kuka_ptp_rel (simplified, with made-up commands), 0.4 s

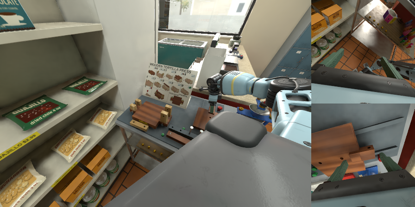R joints 94 81 -100 71 -98 79 -35, 345 -699 907, -19 -19 -96, 47 -88 8, 95. L joints 13 74 -76 129 -45 -23 -88, 188 209 778, 47 -57 -67, -63 -75 20, 110. Torso joints 489. Base. Head -34 41. Camera 121 -47 1420, 62 -42 -66, -56 -83 0

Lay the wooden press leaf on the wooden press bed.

R: PTP_REL {A1 -2.72, A2 -1.25, A3 -0.75, A4 -1.93, A5 1.01, A6 -3.35, A7 -0.21}
L: PTP_REL {A1 -0.03, A2 0.01, A3 0.01, A4 -0.01, A5 -0.06, A6 0.01, A7 0.04}
